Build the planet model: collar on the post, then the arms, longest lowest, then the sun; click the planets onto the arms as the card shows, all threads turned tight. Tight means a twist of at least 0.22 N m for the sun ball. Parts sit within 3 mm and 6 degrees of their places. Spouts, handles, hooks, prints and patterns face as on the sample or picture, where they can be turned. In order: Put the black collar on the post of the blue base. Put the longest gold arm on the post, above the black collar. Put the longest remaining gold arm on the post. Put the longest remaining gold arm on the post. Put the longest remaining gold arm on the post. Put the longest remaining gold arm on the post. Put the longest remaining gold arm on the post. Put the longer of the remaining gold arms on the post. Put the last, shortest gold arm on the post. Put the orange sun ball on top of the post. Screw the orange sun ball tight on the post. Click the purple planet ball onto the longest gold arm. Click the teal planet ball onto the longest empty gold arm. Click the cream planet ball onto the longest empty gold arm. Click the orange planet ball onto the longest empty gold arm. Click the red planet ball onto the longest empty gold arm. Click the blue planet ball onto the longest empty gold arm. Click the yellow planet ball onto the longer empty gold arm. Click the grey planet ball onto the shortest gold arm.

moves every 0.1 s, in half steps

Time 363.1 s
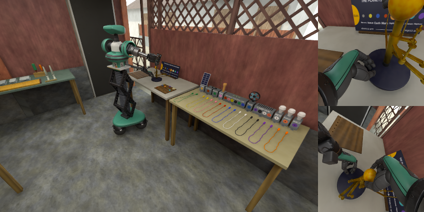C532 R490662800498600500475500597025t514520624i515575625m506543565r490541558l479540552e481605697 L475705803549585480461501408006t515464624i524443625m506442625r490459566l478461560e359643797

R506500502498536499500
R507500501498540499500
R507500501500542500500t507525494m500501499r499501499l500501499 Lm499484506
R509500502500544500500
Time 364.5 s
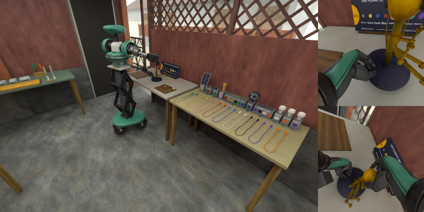C532 R490662800498600500511500599025t511520624i517575626m506545563r490543556l478542551e480603693 L475705803549585480461501408006t515464624i524443625m506443625r490459566l478461560e359643797

R502502501500522500500t515527493i500474493
R503502500500522500500
R504502501500518500500
R504502501500500500500
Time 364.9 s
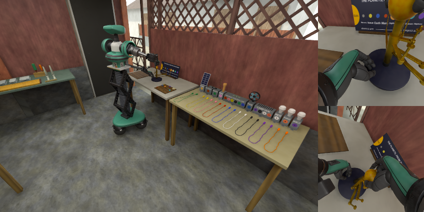C532 R489662801498600501522500597022t520523624i515574625m506545563r490543556l478542551e480603693 L475705803549585480461501408006t515464624i524443625m507442625r490459566l478461560e359643797

Rt504522494
hold
Lm500484506
Rt500521494
Rt500520494i503477493
R513500497t500510498i501488498
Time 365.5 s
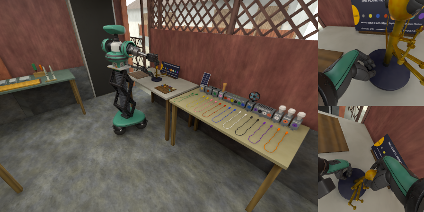C532 R489662801498600501519500598021t522523624i514574625m506545563r490543556l478542551e480603693 L475705803549585480461501408006t515464624i524443625m507443625r490459566l478461560e359643797

R518498497500502497500t501500500i500500501
R521496496t500499500i500501500 Lm499484506
Rt500498500i500501500
R513500500498484499500t498498500i500500499
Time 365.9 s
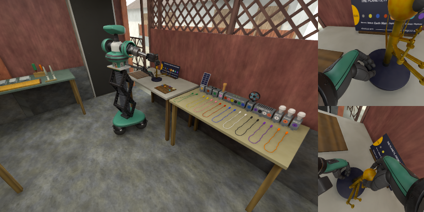C532 R490662800499600501520499598026t524521624i514578626m506545563r490543556l478542551e480603693 L475705803549585480461501408006t515464624i524443625m506442625r490459566l478461560e359643797

R509502502498456499500t498498500i500501500
R506502502500434500500t495492500i500505500m500499505r500500503l500499501
R504502501502428501500t492491500i500505500m500499506r500498506l501498505 Lm500485506
R503502503500446503500t493494500i500503500m500500506r500499504l500498504
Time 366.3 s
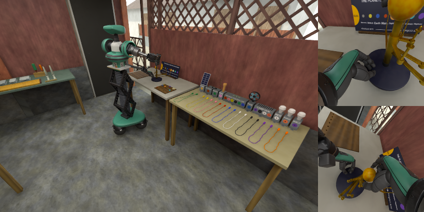C532 R491662800499600500476499597036t518513624i514583626m506544568r490542560l478540554e480604696 L475705803549585480461501408006t515464624i524443625m506442625r490459566l478461560e359643797

R503500503502474501500t496498500i500499500m500500506r500498505l501498504
R503500503500492500500t499501500m500499505r500499504l501499504 Lm501485507
Ri501500500m500499505r500499504l501500504
Rt500507500i501495500r500499503
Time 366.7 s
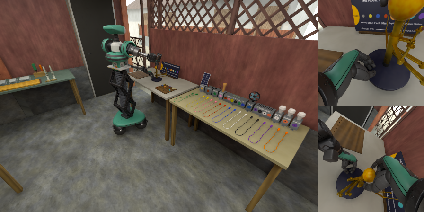C532 R491661800499600501469499595035t516512624i515582626m506543573r490541564l479539558e481605698 L475705803549585480461501408006t515464624i524443625m506443625r490459566l478461560e359643797

Rt499512500i500490500
Ri500488500l500500501 Lm500484506
Rt500499500i500499500
Rt501508498i501490498m500500498r500501499l500500499
Rt502519495i503480495m500500497r500500497l501500497
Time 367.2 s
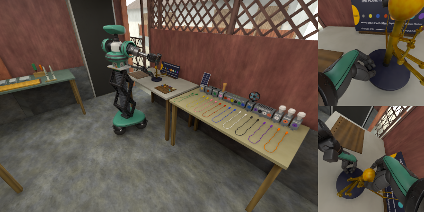C532 R491662800499600501470499595027t515519624i515577626m506544574r490540565l478539559e481605698 L475705803549585480461501408006t515464624i524443625m506443625r490459566l478461560e359643797

Rt502525494i503474494
Rt502523494m500500497r500500497l501501497
Rt502526494i502473493m500500497r500500497
Rm500500497l500500498
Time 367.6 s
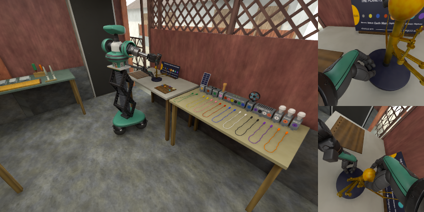C532 R491662800499600501470499595025t515520624i515576625m506544570r490540562l479540555e481605698 L475705803549585480461501408006t515464624i524443625m506443625r490459566l478461560e359643797

Rm500500497r500500497l500500498
Rm500500497l500500498
hold
R506502502500508500500m500500497r500501497l500501498
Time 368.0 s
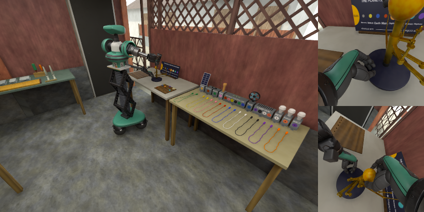C532 R491662800499600500470499595025t514520624i515576625m507544567r490540559l479540553e481605698 L475705803549585480461501408006t515464624i524443625m506443625r490459566l478461560e359643797

R506502502500518500500
R506502502500530500500
R506502502500538500500t505526493m500501498r500501499l500501499
R507500501500542500500
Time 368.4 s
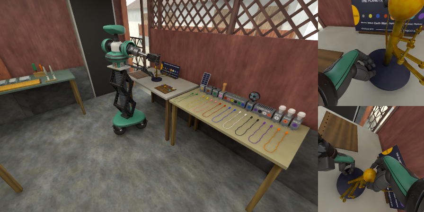C532 R490662800499600500490500599026t509520624i516576626m507544564r490541557l478541552e480604695 L475705803549585480461501408006t515464624i524443625m506442626r490459566l478461560e359643797

R509500502500544500500t510526493r500501499l500501499
R510500503500538500500
R513500503500528500500t513526494r499501499 Lm500484505
R506502502500490500500
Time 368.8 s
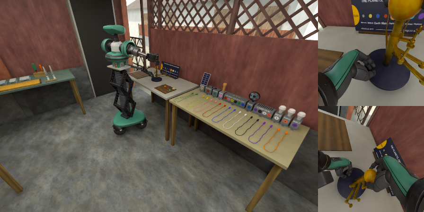C532 R489662800498600500509500600025t508520624i518575626m507545563r490542556l478542551e480603693 L475705803549585480461501408006t515464624i524443625m506442626r490459566l478461560e359643797

R507502501t515527493i500475493r500501500 Lm500485505
hold
hold
Lm500485507
Rt507515497i500486497
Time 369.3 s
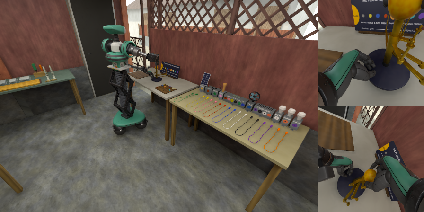C532 R489662800499600500500500600026t512519624i517575625m507545563r490543556l478542551e480603694 L475705803549585480461501408006t515464624i524443625m506442625r490459566l478461560e359643797

Rt501501500i500499500
R507500501t500499500i500501500
R507498501t500498500i500501500
Rt500498500i500501500
R506498502t500498500i500502500
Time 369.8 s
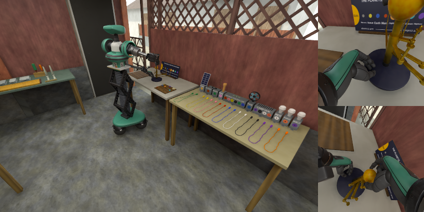C532 R490661800499600500501500600030t512517624i517578626m507545563r490543556l478542551e480603694 L475705803549585480461501408006t515464624i524443625m506442625r490459566l478461560e359643797

R504498501t501493500i499506500m500499504r500498502l500499501
R504494501t502494500i498507500m500499507r500499504l501498505 Lm500485507
R502482501i498504500m500498507l500498503
R503462503t502499500i499500500m500500506r500499506l501498506
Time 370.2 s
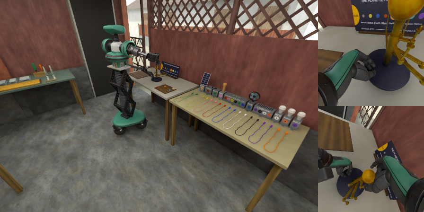C532 R490658800499600500501500600038t513511624i515584626m507543570r490541560l478540554e480602693 L475705803549585480461501408006t515464624i524443625m506443625r490459566l478461560e359643797

R508448494499504502500t502507500i500495500m500500505r500499507l501499505 Lm500485507
R521444474499512502500t502513500i500490500
R535466451499520502500t501512500i500489500
R546506434500524500500t500500499i500498500l500500501
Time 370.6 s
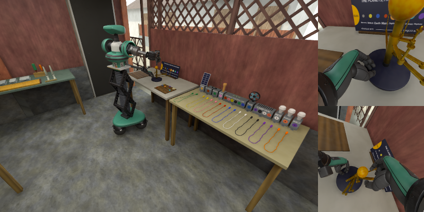C532 R494649793499600500511500599021t515522624i515574626m507543574r490540566l479539559e480596688 L475705803549585480461501408006t515464624i524443625m506443626r490459566l478461560e359643797

R548540425500528500500t500506499i500492499m500500499r500500499l500500499
R550554422500530500500t500501500i500495499m500501500r499500500l500500501
R550558422499530502500i500495500
R550558422499528502500i500498499m500500501l500500501
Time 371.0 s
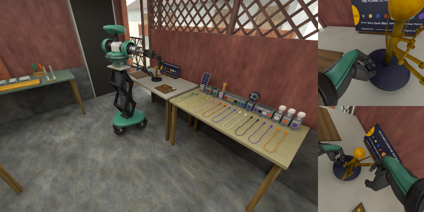C532 R504660777499600501532500595019t515523624i515570625m507544574r490540566l479539560e477588677 L475705803549585480461501408006t515464624i524443625m506443626r490459566l478461560e359643797

R549556424499528502500t500509498i501490498m500500498r500500498l500500498 Lm500484506
R549556424498530499500t499500500i500499500m499500500r501500500l500500499
R550556422498530499500t500507499i500493499m500500499r501500499l500500499
R550556422500530500500t500497501i499505501m500500501r500500501l501500501
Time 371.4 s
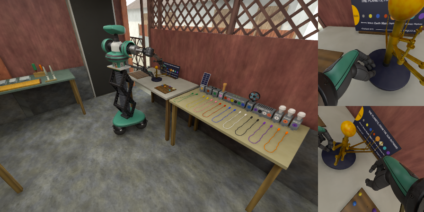C532 R514671760499600501551500586011t515528623i516564624m506544573r490540565l478539559e474583672 L475705803549585480461501408006t515464624i524443625m506443626r490459566l478461560e359643797

R551556425500530500500t500498501i499504501m500500501
R549556424497530500500
R549556424497528500500
R552556424500528500500
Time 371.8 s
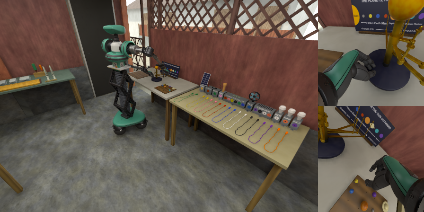C532 R524682744499600500568501573017t515525624i515569626m506544574r490540566l479539560e473582670 L475705803549585480461501408006t515464624i524443625m506443626r490459566l478461560e359643797

R552556424500530500500
R550556422498530499500 Lm500484505
R548554428498528499500
R544548433500526500500
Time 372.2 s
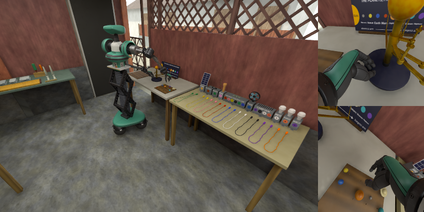C532 R533693729499600501581500558017t515525625i515569626m506544574r490540566l479539560e473585671 L475705803549585480461501408006t515464624i524443625m506442625r490459566l478461560e359643797

R537540445500522500500
R530530460498518499500
R522520476498512499500
R510510490 Lm500485507
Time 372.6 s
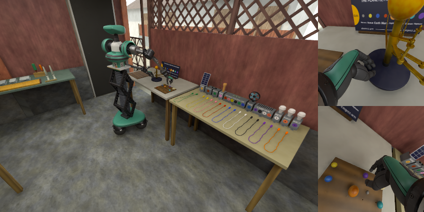C532 R538699721499600501587500549017t515525625i515569626m506544574r490540566l479539560e474588672 L475705803549585480461501408006t515464624i524443625m506442625r490459566l478461560e359643797

hold
hold
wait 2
R504502501
hold
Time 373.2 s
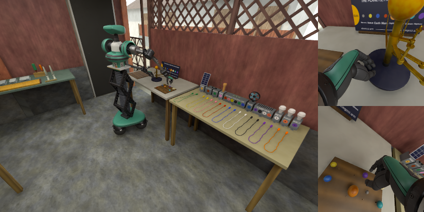C532 R538699721500600501587500549017t515525625i515569626m506544574r490540566l479539560e474589672 L475705803549585480461501408006t515464624i524443625m506442625r490459566l478461560e359643797

hold
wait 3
R500502503
hold
hold
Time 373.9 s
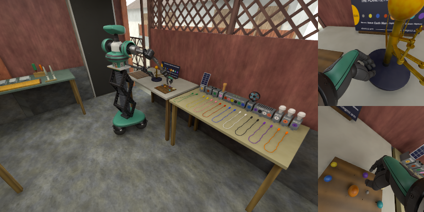C532 R538699721499600501587500549017t515525625i515569626m506544574r490540566l479539560e474589672 L475705803549585480461501408006t515464624i524443625m506442625r490459566l478461560e359643797

Lm501485507
hold
R504500501
R507496503
R511492506 Lm500485507
R513500506500498500500
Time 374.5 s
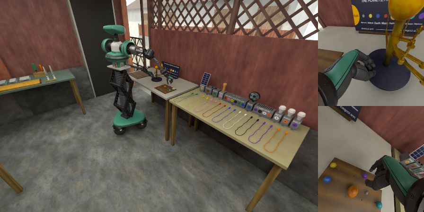C532 R538698721500600501587500549017t515525625i515569626m506544574r490540566l479539560e474588672 L475705803549585480462501408006t515464624i524443625m507443625r490459566l478461560e359643797

R513512506
R511514506
Lm500484506
hold
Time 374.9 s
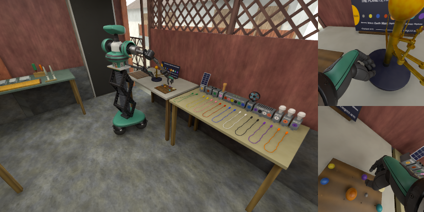C532 R540699722500600501587500550017t515525625i515569626m506544574r490540566l479539560e474590673 L475705803549585480462501408006t515464624i524443625m506443626r490459566l478461560e359643797

hold
hold
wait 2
R503526500 Lm500484505
R503546500
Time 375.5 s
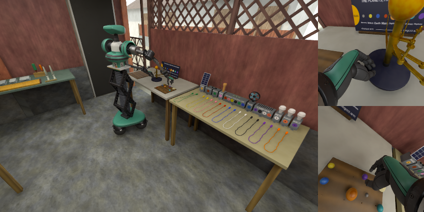C532 R540702721500600501587500550017t515525625i515569626m506544574r490540566l479539560e474591673 L475705803549585480461501408006t515464624i524443625m506442625r490459566l478461560e359643797

R502554501
R504542501
R504524501
hold
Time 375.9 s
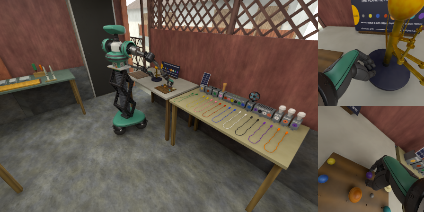C532 R540709721500600501587500550017t515525625i515569626m506544574r490540566l479539560e474598676 L475705803549585480461501408006t515464624i524443625m506442625r490459566l478461560e359643797

hold
Rt500504500i500496500
Rt500510500i500491500
Rt500503500i500496500 Lm500485507
Rt501507498i501493498m500500498r500500498l500500499
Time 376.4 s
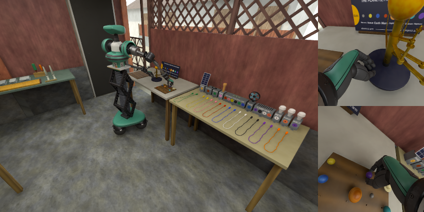C532 R540709721500600501587500550010t515529625i515564626m506544574r490540566l479539560e474598676 L475705803549585480461501408006t515464624i524443625m506442625r490459566l478461560e359643797

Rt501507497i501493497m500500497r500500497l500500497
Rt501509498i501492498
Rm500500497r500500497l501500497
Rm500500497r500500497l501501498
Rm500500497l501501498
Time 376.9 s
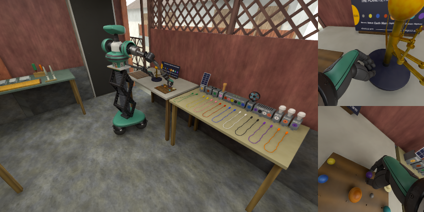C532 R540709721500600501587500549009t515530624i515564626m506544570r490540562l479539556e474598676 L475705803549585480461501408006t515464624i524443625m506442625r490459566l478461560e359643797

R502500504m500500497r500500497l500500498
R505484517
R506464533m500500497r500501498l500501498
R508456563
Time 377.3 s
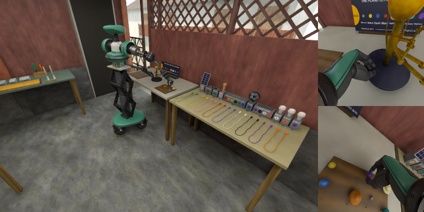C532 R541705724500600501587500549009t515530624i515564626m506544567r490540559l479540554e475596676 L475705803549585480462501408006t515464624i524443625m506442625r490459566l478461560e359643797

R511456588
R511458607m500501498r500501499
R513458608
R513458608e515514538
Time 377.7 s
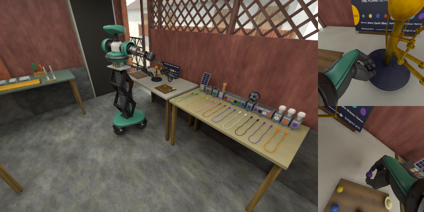C532 R542696744499600501587500550009t515530624i515564626m506545564r490541558l479541553e477597680 L475705803549585480461501408006t515464624i524443625m506443625r490459566l478461560e359643797

R514458607
R515456608
R511458607
R513458608
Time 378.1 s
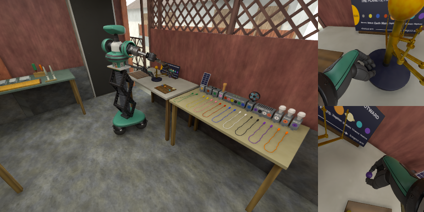C532 R543687763499600501587500550009t515530624i515564626m506545564r490542558l479541553e480601690 L475705803549585480462501408006t515464624i524443625m506443625r490459566l478461560e359643797

R514458607
R514458607501500498500
R513458608
R513458608e505504586
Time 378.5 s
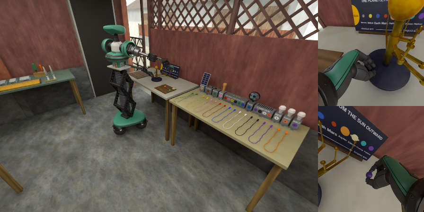C532 R546677787499600501587500550009t515530624i515564626m506545564r490542558l479541553e482605705 L475705803549585480462501408006t515464624i524443625m506443625r490459566l478461560e359643797

R512460605
R512462600498500499500
R511466591
R510474570
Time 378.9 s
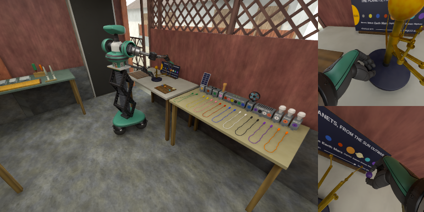C532 R547668808499600501587500550009t515530624i515564626m506545564r490542558l479541553e481605725 L475705803549585480462501408006t515464624i524443625m506443625r490459566l478461560e359643797

R508484548
R505492525
hold
hold
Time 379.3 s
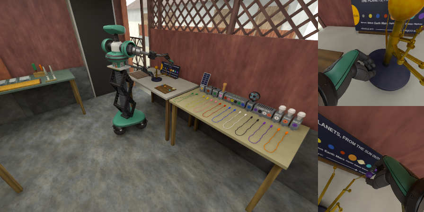C532 R548665814500600501587500550009t515530624i515564626m506545564r490542558l479541553e479604732 L475705803549585480461501408006t515464624i524443625m506443625r490459566l478461560e359643797

hold
hold
Lm500484506
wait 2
R502504504
R499504507
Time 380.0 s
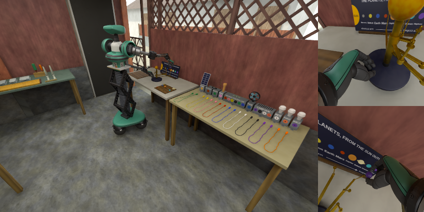C532 R547665814500600501587500550009t515530624i515564626m506545564r490542558l479541553e479604732 L475705803549585480461501408006t515464624i524443625m506442625r490459566l478461560e359643797

R497504507
R495504509
R497506507
R498510506
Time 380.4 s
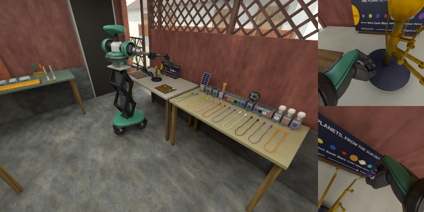C532 R546666815500600501587500550009t515530624i515564626m506545564r490542558l479541553e479604732 L475705803549585480461501408006t515464624i524443625m506442625r490459566l478461560e359643797

R502512501
R503514503
R504512501
hold
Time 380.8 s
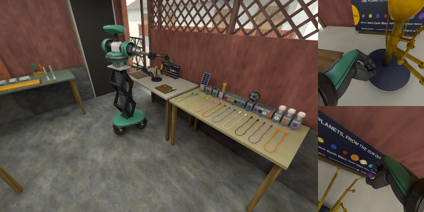C532 R546667816500600501587500550009t515530624i515563626m506545564r490542558l479541553e479605733 L475705803549585480461501408006t515464624i524443625m506442625r490459566l478461560e359643797

hold
R503504503
hold
hold
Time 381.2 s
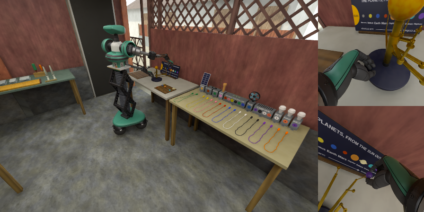C532 R546667816500600501587500550009t515530624i515564626m506545564r490542558l479541553e479605733 L475705803549585480461501408006t515464624i524443625m506442625r490459566l478461560e359643797

hold
hold
Rt499507498r500501499l500500499
R508492494
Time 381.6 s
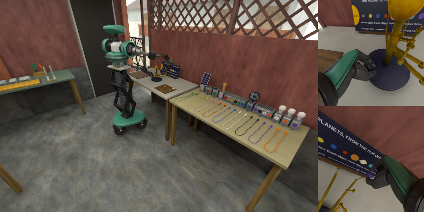C532 R546667816500600501587500550009t515530624i515564626m506545564r490542558l479541552e479605733 L475705803549585480461501408006t515464624i524443625m506442625r490459566l478461560e359643797

R515470484
R514468486
R505490504500498503500
R497508513
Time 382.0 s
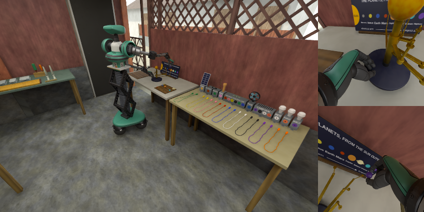C532 R547663813499600501586500550009t514530624i515564626m506545564r490542557l478541552e480603730 L475705803549585480462501408006t515464624i524443625m506442625r490459566l478461560e359643797

R500508513
Rt501508498 Lm501485507
R504504501
hold
hold
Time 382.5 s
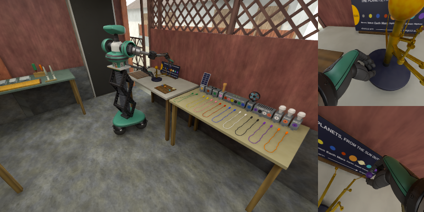C532 R547663815499600501586500551009t514530624i515564626m506545564r490542557l478541552e480604732 L475705803549585480462501408006t515464624i524443625m507443626r490459566l478461560e359643797

hold
Lm500484506
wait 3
Rt502508498 Lm500484506
R504504501
hold
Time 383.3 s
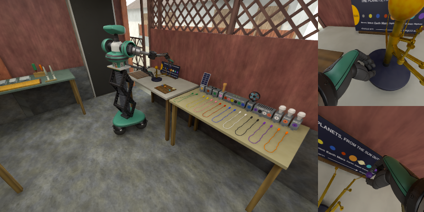C532 R547664815499600501586500551009t515530624i515564626m506545564r490542557l478541552e480604732 L475705803549585480461501408006t515464624i524443625m506443625r490459566l478461560e359643797

hold
hold
R503506503
R501508506
R499512507
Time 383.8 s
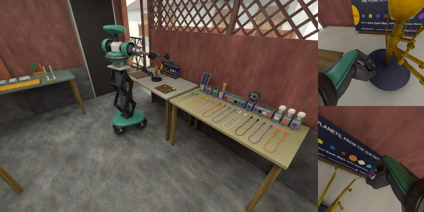C532 R547664815499600501586500551009t515530624i515564626m506545564r490542557l478541552e479604732 L475705803549585480461501408006t515464624i524443625m506443625r490459566l478461560e359643797

R501514506
R502514504498500499500
R503514503
R503514503
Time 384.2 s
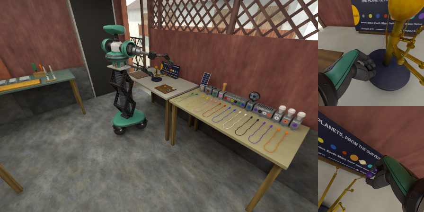C532 R546666815500600501586500551009t515530624i515564626m506545564r490542557l478541552e479605733 L475705803549585480461501408006t515464624i524443625m506443625r490459566l478461560e359643797

R504516501
R504512501 Lm499484506
hold
hold
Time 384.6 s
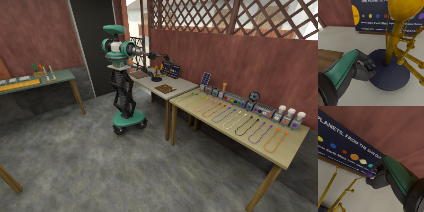C532 R546668815500600501586500551009t515530624i515564626m506545564r490542557l478541552e478605733 L475705803549585480461501408006t515464624i524443625m506443625r490459566l478461560e359643797

hold
Rt500504499i500496499 Lm500484506
Rt499500500i500499500
R503500503t500499500i500501500
R503496503t500498500i500502500 Lm501484506
